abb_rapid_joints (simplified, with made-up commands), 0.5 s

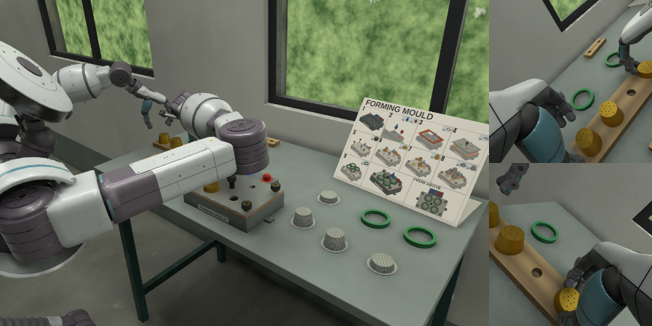R joints 133 14 -94 98 63 -69 65, 752 207 901, 0 0 -100, 90 43 0, 39, tips 21 29 153, 34 87 154, 8 89 155. L joints 145 82 -98 111 84 -64 21, 702 456 966, 1 0 -100, -98 18 -1, 58, tips 21 -19 153, 34 -97 154, 9 -97 154. Torso joints 279. Base. Camera 37 -964 1511, 56 70 -44, 78 -63 -3
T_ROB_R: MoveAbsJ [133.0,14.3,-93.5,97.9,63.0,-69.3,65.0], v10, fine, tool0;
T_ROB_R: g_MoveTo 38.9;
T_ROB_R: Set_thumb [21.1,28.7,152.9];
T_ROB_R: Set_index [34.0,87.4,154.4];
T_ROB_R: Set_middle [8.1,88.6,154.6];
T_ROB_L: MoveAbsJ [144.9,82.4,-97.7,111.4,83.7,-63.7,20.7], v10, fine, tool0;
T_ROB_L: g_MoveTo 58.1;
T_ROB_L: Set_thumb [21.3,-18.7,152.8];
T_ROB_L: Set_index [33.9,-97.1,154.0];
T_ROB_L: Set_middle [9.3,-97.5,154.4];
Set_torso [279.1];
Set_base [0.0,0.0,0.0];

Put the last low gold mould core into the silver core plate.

T_ROB_R: MoveAbsJ [133.5,14.3,-92.9,97.8,63.8,-69.8,64.5], v20, fine, tool0;
T_ROB_R: g_MoveTo 21.3;
T_ROB_R: Set_thumb [25.0,63.8,141.8];
T_ROB_R: Set_index [31.8,69.3,149.8];
T_ROB_R: Set_middle [8.0,69.9,147.8];
T_ROB_L: MoveAbsJ [144.9,82.4,-97.7,111.5,83.7,-63.7,20.7], v10, fine, tool0;
T_ROB_L: g_MoveTo 57.9;
T_ROB_L: Set_thumb [21.4,-18.7,152.8];
T_ROB_L: Set_index [33.9,-97.3,154.0];
T_ROB_L: Set_middle [9.2,-96.9,154.3];
Set_base [0.0,0.1,0.0];
